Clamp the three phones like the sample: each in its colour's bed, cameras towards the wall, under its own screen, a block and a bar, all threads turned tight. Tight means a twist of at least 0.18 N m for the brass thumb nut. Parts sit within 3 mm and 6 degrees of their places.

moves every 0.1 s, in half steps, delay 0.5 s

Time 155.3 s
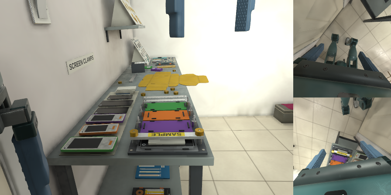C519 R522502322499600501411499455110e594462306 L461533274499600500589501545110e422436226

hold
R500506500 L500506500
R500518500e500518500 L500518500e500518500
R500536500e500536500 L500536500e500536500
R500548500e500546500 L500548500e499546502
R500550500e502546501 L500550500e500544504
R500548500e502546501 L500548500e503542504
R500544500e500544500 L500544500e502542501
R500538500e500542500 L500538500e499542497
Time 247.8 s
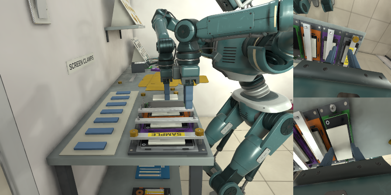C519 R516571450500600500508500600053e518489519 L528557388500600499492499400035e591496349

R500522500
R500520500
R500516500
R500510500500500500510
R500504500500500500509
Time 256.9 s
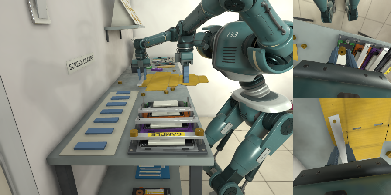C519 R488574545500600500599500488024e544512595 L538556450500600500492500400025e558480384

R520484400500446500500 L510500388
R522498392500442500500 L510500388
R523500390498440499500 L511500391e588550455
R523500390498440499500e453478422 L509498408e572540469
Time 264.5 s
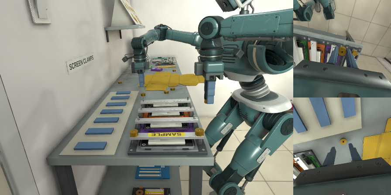C519 R487573501500600500508500600042e520508567 L545556392500600500492500400024e603503345

R502510501 L495500504500474500500
R504518502 L491500509500444500500
R504524502 L486500513500418500500
R502524501 L486500515501402498500e482478509
R500526500 L484500514501392498500e480472512
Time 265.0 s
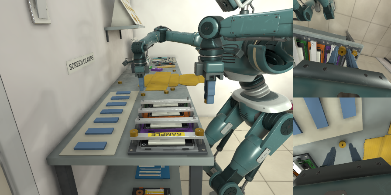C519 R487576501500600500508500600042e520509567 L545556392500600500492500400024e603503345

R500524500 L483500516500390500500
R500518500 L486502515500390500500
R500512500499500502472 L486502513501392498500
L487504511501392498500
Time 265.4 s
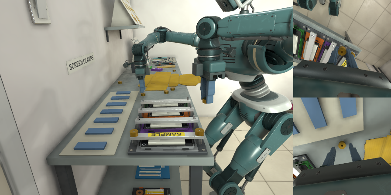C519 R488579501500600500508500600042e519511567 L543556394500600500536500407024e600500346

L487510511500394500500e481496506
L486524513500410500500
L486540515501430498500
L490548511500462500500
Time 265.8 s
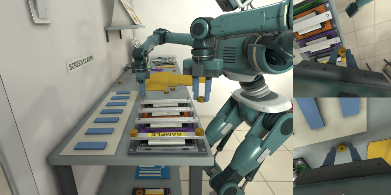C519 R488584501500600500508500600041e519513567 L539557397500600500592500461024e596496349

R500494500 L495550504500486500500
R500470500 L500532500
R499442497
R500418491500496500500
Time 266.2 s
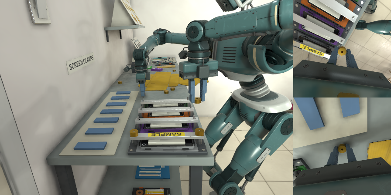C519 R488584501499600500508500600025e519513567 L536560400500600500596500529024e591495350

R501410480501484498500
R499434463501446498500
R500468448500408500500e483486455
R499492436498390499500e478496446
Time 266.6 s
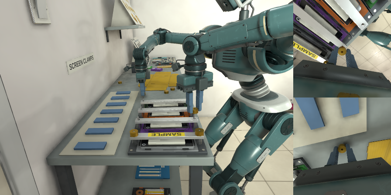C519 R488582501500600500508500600024e519512567 L535568400500600500592500540024e588497350

R501496428498384499500
R501500424498382499500
R500502426500382500500
R499500428498384499500
